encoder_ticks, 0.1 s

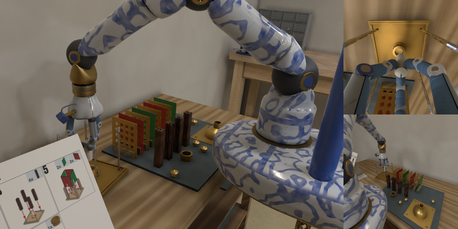R joints -49 49 -25 84 23 52 37, 516 283 119, 0 -2 -100, 93 -36 0, 17, tips 0 -15 146, 14 8 146, -16 9 146. Torso joints 579. Base. Camera -58 820 542, 46 -80 -39, -85 -52 6
1496,2610,1758,3005,2315,2644,2472,17,0,-15,146,14,8,146,-16,9,146,579,0,0,2048

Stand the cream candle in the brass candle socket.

1502,2624,1767,3011,2322,2620,2465,3,0,-7,142,5,3,142,-7,3,142,579,0,0,2048
